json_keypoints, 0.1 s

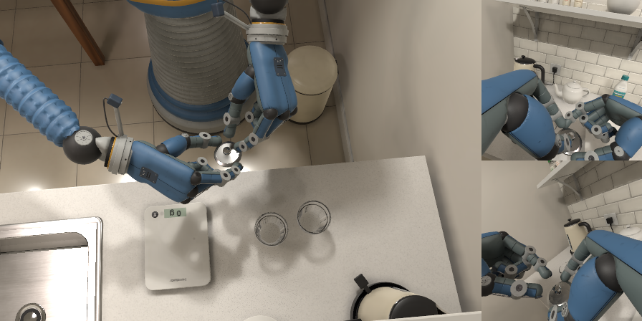R 780 110 193, -35 76 -54, 86 50 14, 38, tips 26 31 198, 26 118 200, 11 71 102, -18 68 91. L 753 144 236, 41 -53 -74, -86 -50 -12, 6, tips 26 -53 198, 29 -97 199, 11 -72 102, -18 -69 90. Camera 1098 146 1126, -31 0 -95, 9 100 -2
{"right": {"points": [823.0, 18.2, 258.4, 755.7, 95.3, 189.4, 805.3, 124.1, 197.6], "thumb": [26.5, 30.6, 197.7], "index": [26.4, 117.7, 199.6], "middle": [10.8, 71.2, 101.9], "ring": [-18.3, 68.0, 90.8]}, "left": {"points": [703.7, 207.6, 325.2, 741.5, 137.7, 234.4, 763.7, 150.5, 237.4], "thumb": [26.4, -52.9, 197.5], "index": [29.2, -97.3, 199.4], "middle": [11.2, -71.8, 102.0], "ring": [-18.4, -68.6, 90.4]}}

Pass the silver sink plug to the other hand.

{"right": {"points": [828.3, 25.8, 255.6, 770.3, 107.9, 186.6, 807.9, 127.9, 192.1], "thumb": [27.5, 43.9, 195.9], "index": [27.8, 105.1, 197.7], "middle": [10.8, 71.5, 102.0], "ring": [-18.8, 68.6, 90.6]}, "left": {"points": [680.1, 245.3, 345.1, 716.7, 172.5, 256.0, 740.4, 186.3, 258.7], "thumb": [26.5, -51.3, 197.5], "index": [29.2, -98.3, 199.4], "middle": [11.2, -70.9, 112.8], "ring": [-18.3, -64.4, 101.3]}}
